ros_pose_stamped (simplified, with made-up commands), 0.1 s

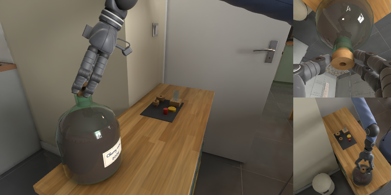R 901 76 1017, 43 25 -87, -52 86 0, 41, tips 0 -32 177, 15 32 178, -15 31 178. Base. Camera 624 461 1171, 21 -89 -41, -97 -23 0
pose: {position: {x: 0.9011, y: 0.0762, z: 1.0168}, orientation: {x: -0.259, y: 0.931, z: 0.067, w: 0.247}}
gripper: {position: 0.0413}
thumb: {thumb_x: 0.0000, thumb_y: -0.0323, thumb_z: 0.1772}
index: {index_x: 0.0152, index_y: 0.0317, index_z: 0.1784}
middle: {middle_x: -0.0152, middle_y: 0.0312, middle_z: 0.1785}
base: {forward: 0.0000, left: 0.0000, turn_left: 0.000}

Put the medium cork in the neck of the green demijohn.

pose: {position: {x: 0.9011, y: 0.0762, z: 1.0166}, orientation: {x: -0.259, y: 0.931, z: 0.067, w: 0.247}}
gripper: {position: 0.0435}
thumb: {thumb_x: 0.0000, thumb_y: -0.0339, thumb_z: 0.1772}
index: {index_x: 0.0152, index_y: 0.0332, index_z: 0.1785}
middle: {middle_x: -0.0152, middle_y: 0.0327, middle_z: 0.1784}
base: {forward: 0.0000, left: 0.0001, turn_left: 0.000}
